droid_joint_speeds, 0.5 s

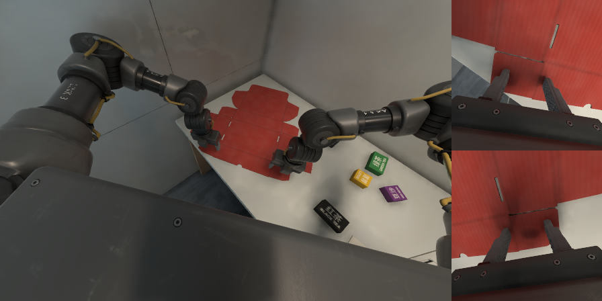R joints 88 21 -114 122 -66 -22 14, 420 -141 19, 14 6 -99, -12 -99 -8, 60. L joints 89 28 -114 115 -62 -19 -13, 461 169 19, 14 -10 -99, -13 -99 8, 60. Torso joints 705. Base. Camera 114 16 604, 50 12 -86, 23 -97 0

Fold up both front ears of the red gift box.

[0.12, 0.18, 0.03, 0.19, -0.07, 0.06, 0.03, 0.45, 0.12, 0.18, 0.03, 0.10, -0.06, 0.10, -0.07, 0.45, 0.001, 0.000, 0.000, 0.000]
